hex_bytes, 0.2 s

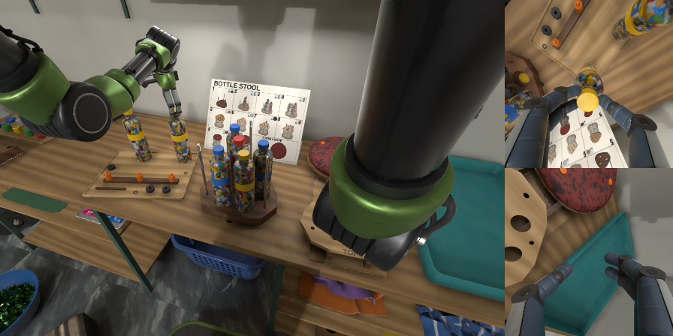R 430 387 475, 42 80 44, 55 -60 58, 45, tips 0 -32 146, 12 30 147, -12 30 147. L -285 372 769, 0 100 0, -53 0 85, 25, tips 0 21 146, 12 -20 147, -12 -21 147. Base. Camera 604, 0 64 77, 100 0 0

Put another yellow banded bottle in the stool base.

800800800800800800A32800800800800800800800800800800800800800800800F308006BD76B8008FF7A98009087A0800800800
